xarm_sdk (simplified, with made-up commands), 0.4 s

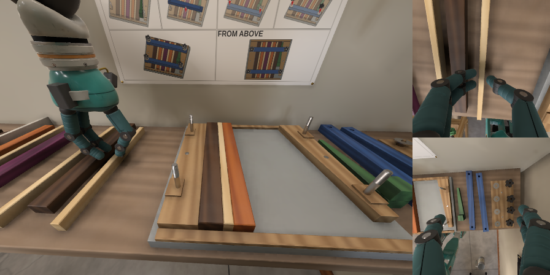R 435 -354 254, 25 3 -97, 10 -99 0, 126, tips 0 -75 146, 12 74 147, -12 74 147. L 381 235 41, 0 4 -100, 11 -99 -4, 17, tips 0 18 145, 12 -16 147, -12 -16 146. Base. Head 9 33. Camera 196 13 211, 83 13 -55, 15 -99 0
right.set_servo_cartesian([434.7, -354.1, 254.3, -179.8, -14.8, 5.8])
right.set_gripper_position(850)
right.move_thumb(0.0, -75.0, 145.5)
right.move_index(11.5, 73.7, 146.7)
right.move_middle(-11.5, 73.7, 146.7)
left.set_servo_cartesian([381.5, 235.2, 40.8, -177.5, -0.3, 6.1])
left.set_gripper_position(115)
left.move_thumb(0.0, 17.8, 145.3)
left.move_index(11.5, -16.4, 146.7)
left.move_middle(-11.5, -16.2, 146.4)
base.move(0.0, 0.0, 0.0)
head.move(8.6, 33.2)

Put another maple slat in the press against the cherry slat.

right.set_servo_cartesian([434.8, -354.2, 254.2, -179.8, -14.8, 5.8])
right.move_thumb(0.0, -74.9, 145.6)
right.move_index(11.5, 73.6, 146.8)
right.move_middle(-11.5, 73.6, 146.8)
left.set_servo_cartesian([381.4, 235.3, 22.3, -177.5, -0.3, 6.1])
left.move_thumb(0.0, 17.0, 145.7)
left.move_index(11.5, -16.1, 146.8)
left.move_middle(-11.5, -16.6, 146.5)
base.move(0.0, 0.1, 0.0)
head.move(8.6, 33.1)
